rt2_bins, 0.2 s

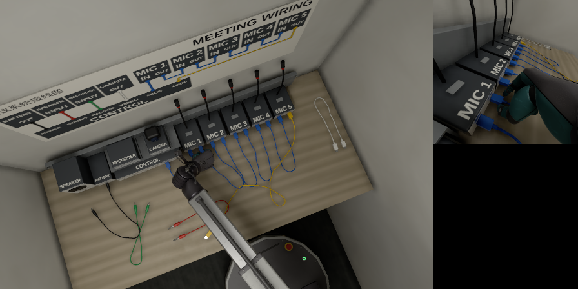R 836 75 34, 41 0 -91, -7 -100 -3, 5, tips 14 30 122, 15 68 123, 7 33 80, -8 29 71, -17 30 62. Base. Camera 611 104 1404, 17 -7 -98, -42 -91 0

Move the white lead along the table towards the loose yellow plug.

0 122 128 140 128 128 128 213 128 128 128 128 128 128 128 130 130 128 128 129 127 130 132 128 128 128
